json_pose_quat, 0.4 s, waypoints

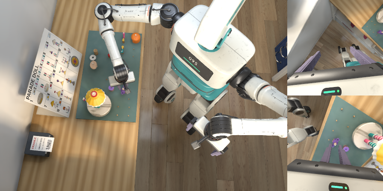R 367 -241 99, -5 -9 -99, 87 -48 0, 28. L 357 258 404, 0 0 -100, 0 -100 0, 128. Base. Camera 663 206 1436, -24 -23 -94, -73 69 2
{"right": {"position": [0.367, -0.241, 0.099], "rotation": [0.027, 0.860, 0.507, -0.047], "gripper": 0.028}, "left": {"position": [0.357, 0.258, 0.404], "rotation": [0.000, -1.000, 0.000, 0.000], "gripper": 0.128}, "base": [0.000, 0.000, 0.000]}

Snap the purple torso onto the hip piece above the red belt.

{"right": {"position": [0.366, -0.241, 0.073], "rotation": [0.028, 0.858, 0.511, -0.044], "gripper": 0.000}, "left": {"position": [0.357, 0.258, 0.403]}}
